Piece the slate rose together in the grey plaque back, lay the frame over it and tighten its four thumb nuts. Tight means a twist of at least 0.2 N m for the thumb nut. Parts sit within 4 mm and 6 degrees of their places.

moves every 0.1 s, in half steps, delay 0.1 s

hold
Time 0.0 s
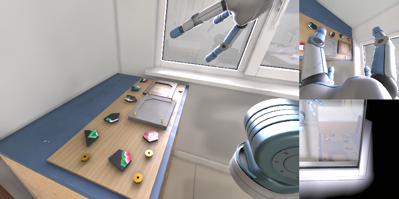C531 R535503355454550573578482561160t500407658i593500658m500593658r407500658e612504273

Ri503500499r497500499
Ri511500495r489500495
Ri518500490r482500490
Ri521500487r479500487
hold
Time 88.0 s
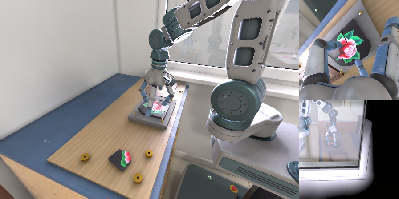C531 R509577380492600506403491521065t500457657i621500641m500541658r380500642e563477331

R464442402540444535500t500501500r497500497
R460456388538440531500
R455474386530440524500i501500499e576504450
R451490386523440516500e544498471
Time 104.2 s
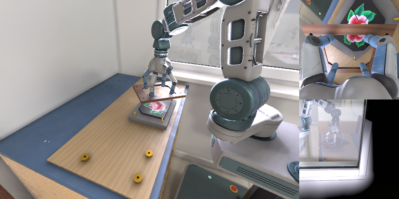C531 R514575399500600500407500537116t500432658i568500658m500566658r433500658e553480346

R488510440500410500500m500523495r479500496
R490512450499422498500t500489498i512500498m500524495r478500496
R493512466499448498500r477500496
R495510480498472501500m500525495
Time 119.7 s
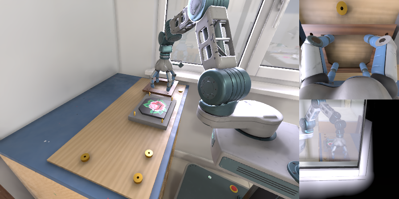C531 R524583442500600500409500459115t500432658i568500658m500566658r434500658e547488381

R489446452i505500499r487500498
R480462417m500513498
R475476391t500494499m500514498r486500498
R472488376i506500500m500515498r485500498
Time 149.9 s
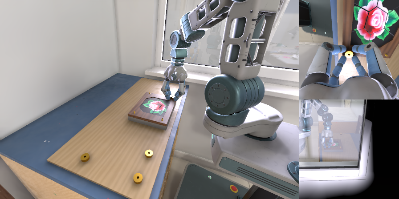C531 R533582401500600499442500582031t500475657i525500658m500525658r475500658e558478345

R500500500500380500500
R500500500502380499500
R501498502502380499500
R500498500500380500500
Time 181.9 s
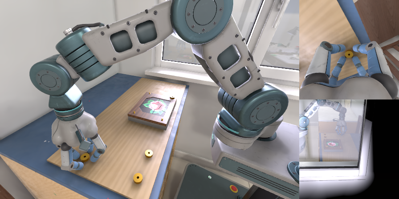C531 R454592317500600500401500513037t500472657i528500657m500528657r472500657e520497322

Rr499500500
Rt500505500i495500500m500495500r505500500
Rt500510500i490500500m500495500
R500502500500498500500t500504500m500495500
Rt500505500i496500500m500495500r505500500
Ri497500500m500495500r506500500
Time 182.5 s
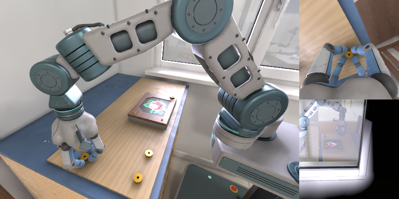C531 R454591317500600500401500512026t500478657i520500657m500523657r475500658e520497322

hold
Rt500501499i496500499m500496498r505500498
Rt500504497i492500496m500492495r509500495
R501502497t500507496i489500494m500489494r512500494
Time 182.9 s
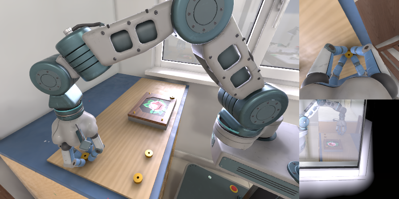C531 R454592317500600501401500512021t500480657i519500657m500520657r478500657e520497322

R502490499r510500495
R501474502
R502454504498496501500
R506442508500488500500
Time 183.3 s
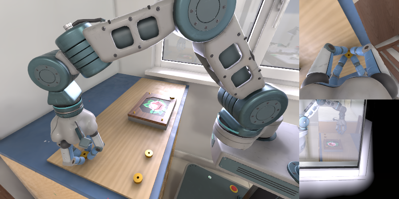C531 R454587317500600500401500511020t500481656i518500656m500520657r479500657e522495323

R517446527500464500500
R530460548500440500500
R541476567500416500500e539470528
R549486574502402499500
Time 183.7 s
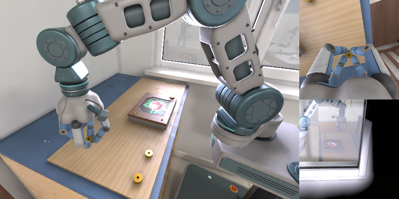C531 R459578324499600500402499479020t500481656i518500656m500520657r479500657e526490326

R553490577502394499500
R554492581501394497500
R555498583501394497500
R553502579502392499500
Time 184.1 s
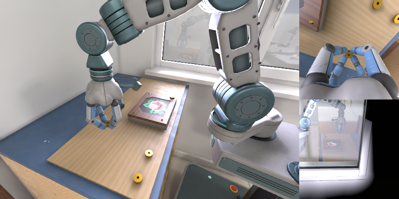C531 R471576343499600500452499412020t500481656i518500656m500520657r479500657e537483336

R553506579502392499500
R552508580502394499500
R550510576502398499500e528490533
R545510570500408500500e524492529
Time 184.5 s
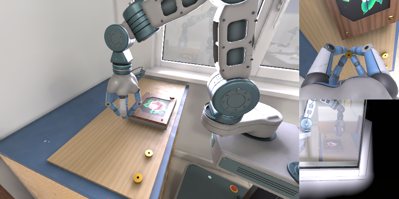C531 R482578360499600500527500404020t500481656i518500656m500520657r479500657e545480344

R534508550500432500500
R520506530502458499500
R510504513502480499500
hold
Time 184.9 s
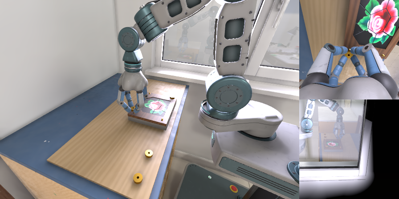C531 R487580367499600500559500419020t500481656i518500656m500520657r479500657e547479348

hold
hold
hold
R501502502
R503504503
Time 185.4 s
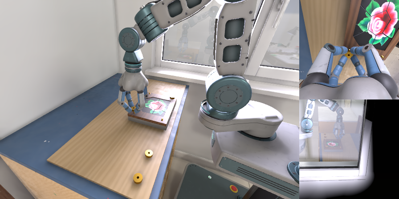C531 R487580367500600500559500419020t500481656i518500656m500520657r479500657e547479348

R503506503
R501506502
R500508500
R500508500
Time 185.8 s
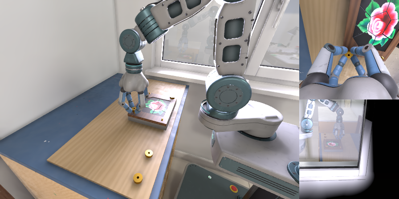C531 R488581368500600500559500419020t500481656i518500656m500520657r479500657e547479348

R500508500i490499495m501489495
R500506500
hold
Ri490499495m501490495r509499496
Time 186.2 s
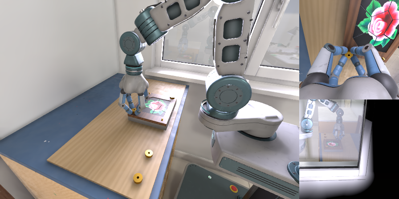C531 R488582368500600500559500419020t500481656i518500656m500520656r479500657e546479348

Ri490499495m501490495r509499496
Ri490499495m501490495r509499496
R500502500500506500500i490499495m501490495r509499496
R500502500500546500500i490499495m501490495r509499496
R499502498499588498500i490499495m501490495r509499496
R499500498499610498500i490499495m501490495r509499496
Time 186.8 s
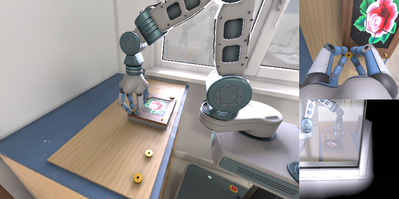C531 R488582368500600500531500405020t500481656i518500656m500520656r479500657e546479347

R499500498500614500500i490499495m501490495r509499496
R499500498502616499500i489499495m502490495r509499496
R499500498500614500500i489499495m502490495r509499496
R499500498500614500500i489499495m502490496r509499496
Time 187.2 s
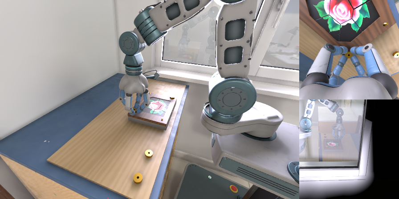C531 R488582367500600500450500414020t500481656i518500656m500520656r479500657e545480345

R499500498500614500500i489499495m502490496r509499496
R499500498500614500500i489499495m502490496r509499496e494506483
R497500499500614500500i489499495m502490495r509499496
R497500499500614500500i489499495m502490495r509499496
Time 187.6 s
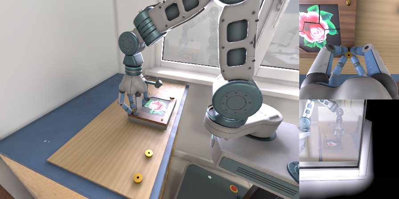C531 R488582367500600500402500479020t500481656i518500656m500520656r479500657e544481342

R498500501500614500500i490499495m502490495r509499496
R498500501500614500500i490499495m502490496r509499496
R498500501500614500500i490499495m502490496r509499496
R498500501500612500500i490499495m502490496r509499496
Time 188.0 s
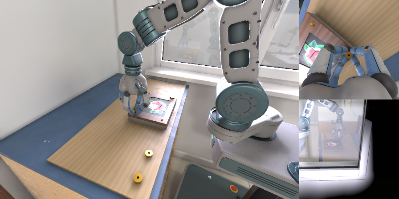C531 R487582367501600500419501559020t500481656i518500656m500520657r479500657e544481341

R498500501501612502500i490499495m502490495r509499496
R498500501501614502500i490499495m502490495r509499496
R499500503500614500500i490499495m502490495r509499496
R499500503500614500500i490499495m502490495r509499496
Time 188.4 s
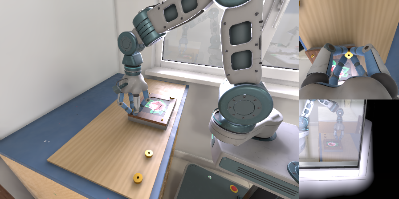C531 R487582367500600500489500599020t500481656i518500656m500520657r479500657e543482340

R501500502500614500500i490499495m502490495r509498496
R501500502501614502500i490499495m502490496r509498496
R501500502500612500500i489498495m502490496r509498496
R501500502500612500500i489498495m502490495r509498496
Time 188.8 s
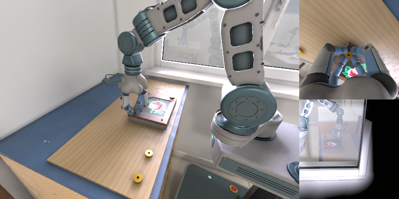C531 R487582368500600500566500575020t500481656i518500656m500520657r479500657e543482339

R501502502500614500500i489498495m502490495r509498496e500508489
R501500502501614502500i489498495m502490495r509498496
R502500499503606501500i490498495m502490495r509498496
R500502500500568500500i489498495m502490496r509498496
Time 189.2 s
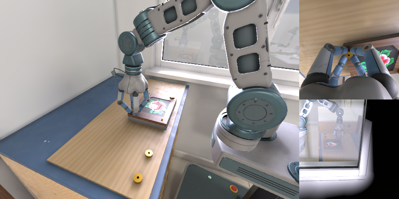C531 R487582368500600500600500504020t500481656i518500656m500520656r479500657e543483337

R500500500500526500500i489498495m502490496r509498496
Ri489498494m502490495r509498496
Ri489498494m502490495r509498496
R500500500500500500500t500505498i492499496m501492497r507499497
Rt500502499i497500499m500497499r502500499
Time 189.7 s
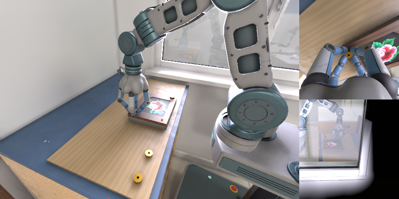C531 R487582368500600500600500492020t500481656i518500656m500520657r479500657e543484337

R499500498500490500500t500499500i501500500m500501500r499500500
R499498498500450500500t500497500i503500500m500503500r497500500
R501498497500408500500t500497500m500503500r497500500
R501500497500386500500
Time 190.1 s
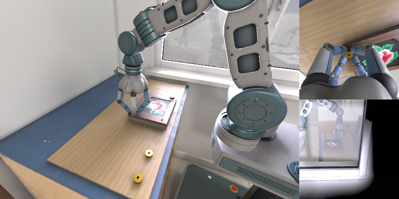C531 R487582368500600500596500526026t500478656i521500657m500523657r476500657e544483337

R500500500499382498500r499500500
R500500500499382498500r501500500
R500500500500384500500r501500500
R500500500500384500500i502500500
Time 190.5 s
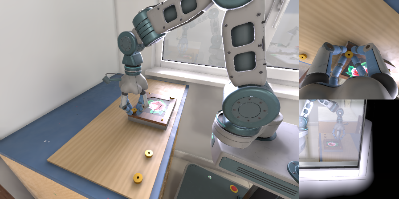C531 R487582367500600500543500590028t500477657i521500657m500524657r476500657e544482339

R500500500500382500500
R500500500499382498500t500499500
R500500500499382498500i502500500m500501500r499500500e499500503
R500500500498384501500t500498500
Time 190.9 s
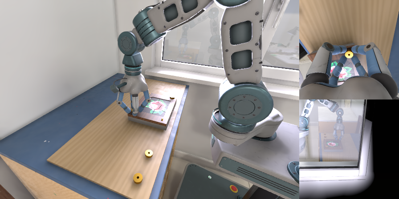C531 R487582368501600501459500591029t500476657i524500657m500524657r476500657e544481340

R500498500498384501500t500498501i502500501
R501498502500382500500
R501500502500382500500m500501500
R500502500500384500500
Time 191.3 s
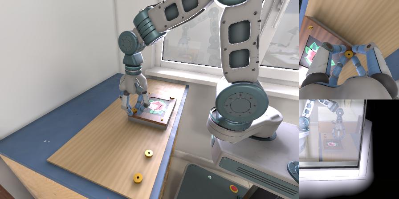C531 R487582367500600500404500528031t500474657i526500658m500525657r475500657e544481341

R500500500500384500500
R500500500501382497500e499500503
R500500500502382499500
R499500498500384500500
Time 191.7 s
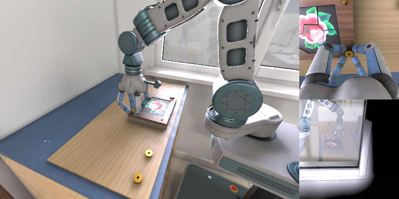C531 R487582367500600500416500446032t500474658i526500658m500525657r475500657e544480343

R500500500500384500500
R501500502499382498500
R500500500499382498500
R500500500500384500500e501498508
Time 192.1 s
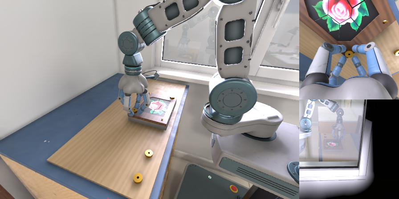C531 R487582368501600500486500401032t500474658i526500658m500526657r475500657e545480346

R500498500500384500500
R502498499500384500500
R501500502500390500500
R500500500498430501500
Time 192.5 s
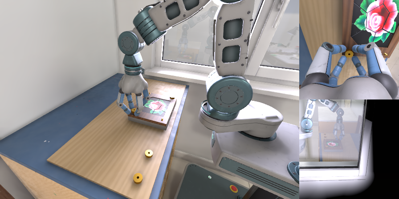C531 R488582368501600500564500423032t500474658i526500658m500526657r475500657e546479349

R499500498498474501500
R500500500500496500500
hold
hold
R500500500500502500500t500505500i495500500m500496500r504500500
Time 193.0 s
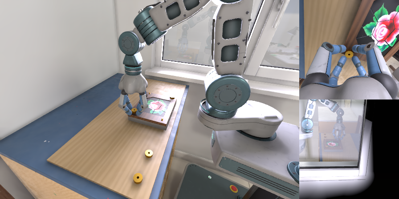C531 R487582368500600500573500432032t500474658i526500658m500526657r475500657e546479349

R500500500500504500500
R500500500500506500500t500505500i494500500m500496501
R500500500500512500500t500503500m500496500r504500500
R500502500500550500500t500503499i496500498m500497499r503500499
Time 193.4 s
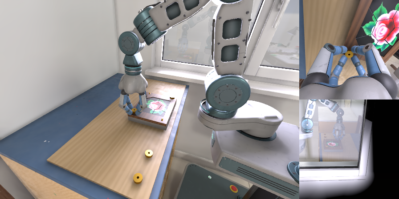C531 R487582368500600500569500428023t500479658i521500658m500522658r479500657e546479349

R500502500500592500500t500504497i492500496m500494496r506500497
R500500500500612500500t500505497i491500495m500493496r507500496
R500500500500616500500t500505497i490500495m500492496r508500496e495504478
R500500500500618500500t500506497i489500495m500491496r508500496
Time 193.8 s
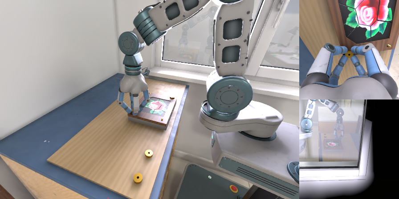C531 R487582368500600500502500400021t500480657i520500657m500521657r480500656e545480346

R499500498500618500500t500506497i488500494m500490495r509500495
R500500500500618500500t500507497
R499498498502618499500r509500496
R499498498502616499500i489500495m500491496
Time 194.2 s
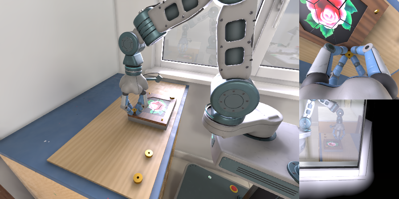C531 R488582368500600500425500434021t500480657i520500657m500520656r480500656e544480344

R500500500500616500500
R500500500500618500500
R498498501500618500500
R498498501501616502500
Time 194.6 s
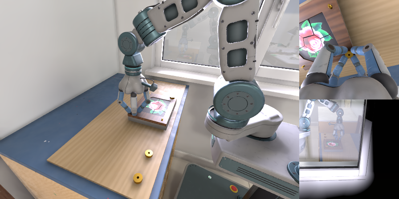C531 R488583368501600500401501513021t500480657i520500657m500520656r480500656e544481342

R500500500501616502500
R500500500500618500500
R498500501500618500500
R498500501500618500500
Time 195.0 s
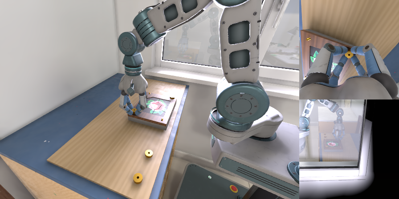C531 R487583367501600500445500584021t500480657i520500657m500520656r480500656e543481341

R500498500501618502500e500506487
R500500500501618502500
R500500500500616500500
R500500500500616500500
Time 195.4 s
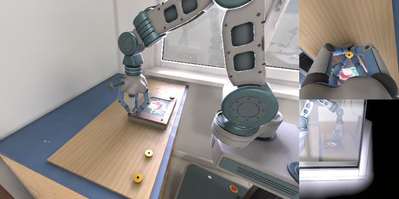C531 R487583367500600500528500596021t500481656i520500657m500521657r480500656e543482339

R500500500500618500500
R500500500500618500500
R500500500500618500500
R500500500502618499500
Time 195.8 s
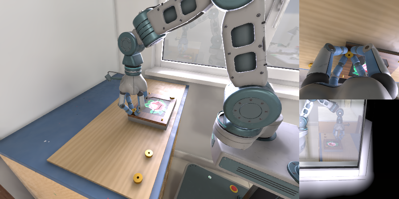C531 R487583367500600500591500541021t500481656i520500657m500521657r480500656e543483338

R500500500502608499500
R500500500500568500500
R500500500501526502500
Rt500504498i491500495m500492496r508500496
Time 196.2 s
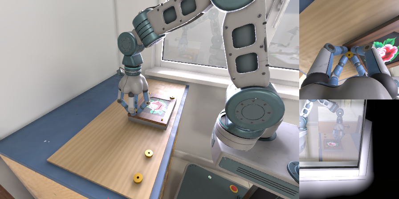C531 R487583368500600500600500490021t500481656i520500657m500521657r480500656e543483338

R500500500500500500500t500503499i493500497m500494497r506500497
hold
Rt500503499i494500498m500495498r505500498
R500498500500498500500t500501499i498500499m500498499r502500499
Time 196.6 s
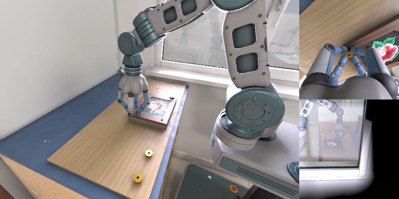C531 R487583368500600500600500490022t500480657i520500657m500521656r480500656e543483338

R500498500500488500500t500499500i501500500m500501500r499500500
R500498500500450500500t500497500i503500500m500503500r497500500
R500498500500408500500
R500498500500386500500e502500499
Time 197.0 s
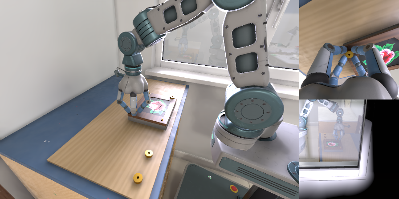C531 R487582367500600500599500515026t500478657i522500657m500523657r478500656e543483338

R500500500500382500500t500498500i502500500
R502500499500382500500m500501501r498500501
R501500502499382498500t500498501
R500500500499382498500i501500500
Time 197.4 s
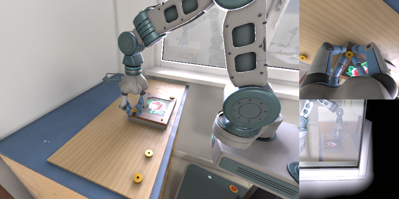C531 R487582367500600501553500585030t500476657i524500657m500524657r476500657e544483338

R500500500500382500500m500501500
R500500500498382501500
R500500500499384498500e499498503
R500500500500384500500r499500500
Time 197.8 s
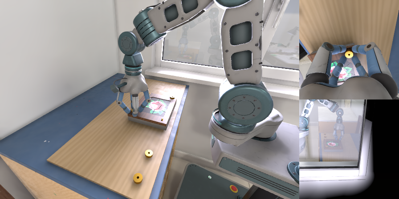C531 R487582368500600500460500592032t500475658i525500657m500525657r475500657e544482340

R500498500500382500500
R501500502500382500500
R501500502499382498500
R499500498499382498500
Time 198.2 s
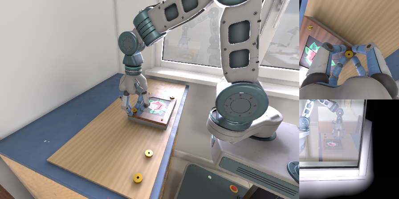C531 R487582367500600500404500529032t500475658i525500657m500526657r475500657e544481342

R500500500500382500500e499498503
R500500500500382500500
R500500500500382500500
R501500502500384500500
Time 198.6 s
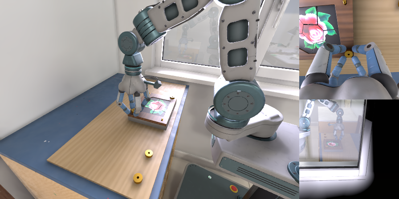C531 R487582367500600500416500446032t500475658i525500657m500526657r475500657e544480343

R500500500500384500500
R501498497500382500500
R500500500500382500500
R501500502500382500500e502500510
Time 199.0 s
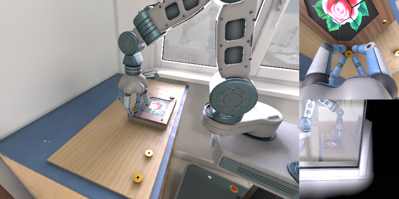C531 R487582367500600500486500401032t500475658i525500657m500526657r474500657e545479346

R500500500500382500500
R499500498500382500500
R501500502500390500500
R501500502500430500500
